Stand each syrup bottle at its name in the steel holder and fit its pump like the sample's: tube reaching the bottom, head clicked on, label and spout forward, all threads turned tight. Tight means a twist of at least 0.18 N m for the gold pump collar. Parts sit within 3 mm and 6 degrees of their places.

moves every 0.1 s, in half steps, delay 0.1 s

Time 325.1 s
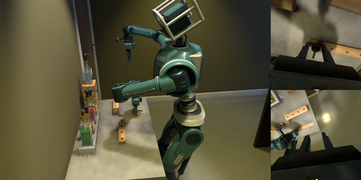C526 R491622624501600502508498600041e548589665 L498699566499600500492500600035e482624496

hold
hold
hold
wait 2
L500488500
L500476500
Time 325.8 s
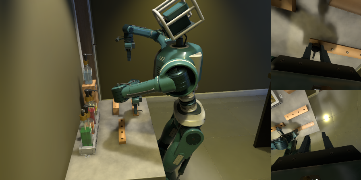C526 R491622624501600502507498600041e548589665 L499699566499600500492500600026e482624496

L500464498
L495454495
L483440479
L469428458
L452426437e476446434
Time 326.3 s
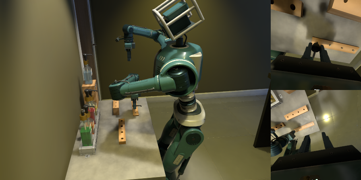C526 R491622624501600502507498600041e548589665 L496686563499600500492500600026e479619492

L443432422
L437434417
L435436416498500498500
L435436414
L435438414
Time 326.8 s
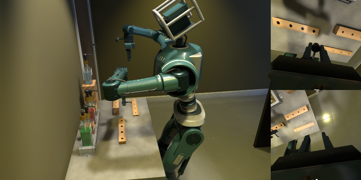C526 R491622624501600502507498600041e548590665 L479667542500600500492500600026e475606469

L435438414
Re500500500 L435438414e521460424
L433436414
L433436416500502500500
L435438416
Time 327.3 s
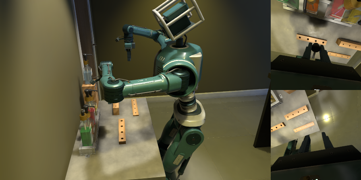C526 R491622624501600502507498600041e548590665 L461649518500600500492500600026e479596447

L435438414
L435436414
L435436416
L435442414e518472478
L437452417
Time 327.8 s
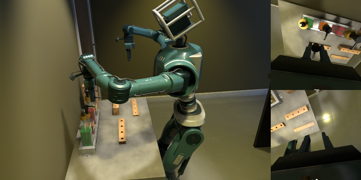C526 R491622624501600502508498600041e548590665 L440630492501600500492500600026e487588434

L451480435
L466508454
L480524476
L492526493
L500518500
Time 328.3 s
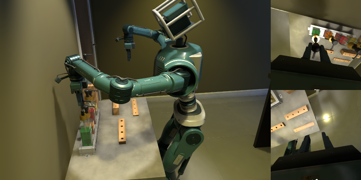C526 R491622624501600502507498600041e548590665 L432631481500600499492501600026e488588432

hold
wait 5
L500502500
L498506500
L498510500
L498512500
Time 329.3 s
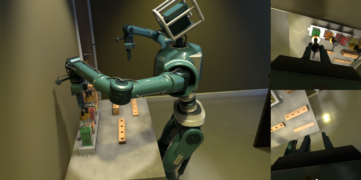C526 R491622624501600502508498600041e548590665 L432633481500600499492501600026e488589432

L500512500
L500512500
L500510500
L500510500
L500510500
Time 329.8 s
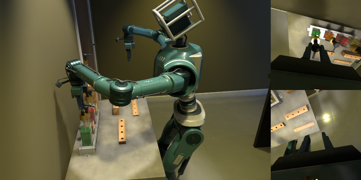C526 R491622624501600502507498600041e548590665 L432636481500600499492501600026e488591431

L500512500
L500512500
L500514500
L500516500
L500516500
